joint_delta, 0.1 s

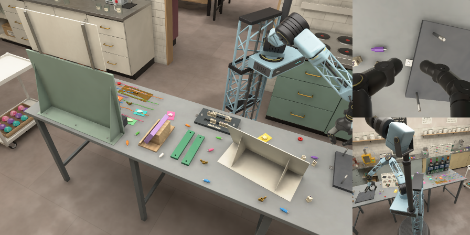R joints 53 55 53 100 -50 51 -16, 721 -171 148, 2 7 -100, 79 60 6, 26, tips 0 -26 176, 30 122 160, 0 24 178, -30 124 157. Torso joints 633. Base. Camera 1032 -1433 1192, -62 42 -66, 56 83 -1

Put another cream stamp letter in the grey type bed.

R472464434499495450701501t500499500i500504496m500500500r500500500 T499 B500500500
